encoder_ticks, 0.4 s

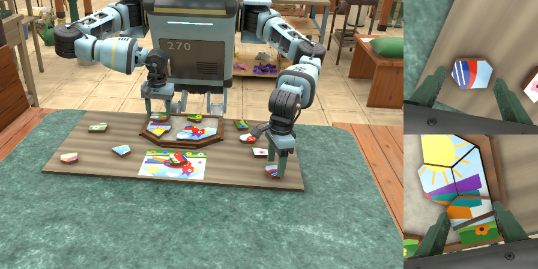R joints 112 30 -100 123 79 -81 96, 377 -90 59, 0 0 -100, -5 -100 0, 61. L joints 105 36 -83 61 81 -85 -48, 636 321 47, -1 0 -100, -96 -29 0, 69. Torso joints 393. Base. Camera 1633 176 716, -86 -7 -50, -10 100 2
3326,2394,907,3444,2947,1122,3143,61,3243,2453,1100,2739,2972,1086,1501,69,393,0,0,2048

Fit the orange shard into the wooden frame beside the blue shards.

3312,2393,898,3437,2927,1131,3141,52,3228,2451,1101,2733,2967,1103,1501,69,393,0,0,2048
